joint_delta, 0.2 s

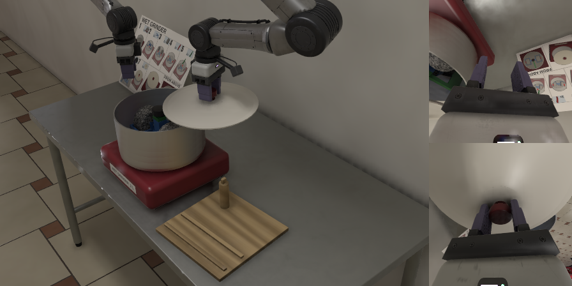R joints -6 57 -69 137 12 -81 -9, 108 -227 306, 0 0 -100, -100 8 0, 39. L joints 58 29 -128 118 35 -65 -130, 225 122 264, 0 0 -100, 89 45 0, 48. Torso joints 652. Base. Camera -1054 -811 987, 75 37 -55, 42 -91 -4

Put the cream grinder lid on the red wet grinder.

R520403458494468417445462 L500500500500500500500500 B500500500
